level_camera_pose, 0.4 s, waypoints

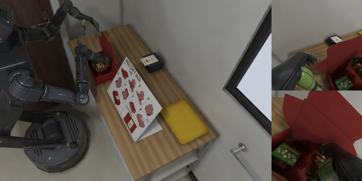R -217 1088 1058, 3 100 2, 88 -3 48, 81, tips 16 -2 125, 21 95 127, 4 93 126, -12 94 122, -28 93 108. L -291 958 1256, 20 90 -39, -89 0 -46, 93, tips 15 7 125, 21 -100 125, 4 -101 125, -12 -101 121, -27 -100 105. Base. Camera 1188, 2 79 61, 100 -3 0
R446772515503600502588497548081t500500500i500500500m500500500r500500500l500500500 L427740564520590461411500454093t500500500i500500500m500500500r500500500l500500500 B500500500

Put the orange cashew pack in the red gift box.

R446779514503600502588497547066t498511501i500499500m500493500r500496500l501501500 L427740564520590461411500454068t499488499i500514500m500515500r500515500l500515504
